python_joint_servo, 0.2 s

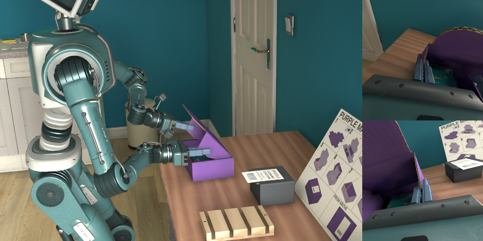R joints 14 27 -70 105 -68 -69 98, 449 -78 864, 100 0 -3, 0 -100 -4, 2. L joints 49 35 -102 123 -27 -96 103, 427 110 886, 94 6 -34, 7 -100 3, 2. Torso joints 417. Base. Camera 152 -1653 1520, 13 94 -32, 99 -15 -5
right.servo_j([0.247, 0.466, -1.226, 1.828, -1.186, -1.200, 1.705])
right.gripper.move(0.002)
left.servo_j([0.856, 0.617, -1.781, 2.152, -0.470, -1.668, 1.793])
left.gripper.move(0.002)
torso.move(0.417)
base.move(0.000, 0.000, 0.000)

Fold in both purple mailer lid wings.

right.servo_j([0.248, 0.465, -1.222, 1.838, -1.166, -1.200, 1.683])
right.gripper.move(0.000)
left.servo_j([0.854, 0.613, -1.779, 2.151, -0.461, -1.669, 1.792])
left.gripper.move(0.016)
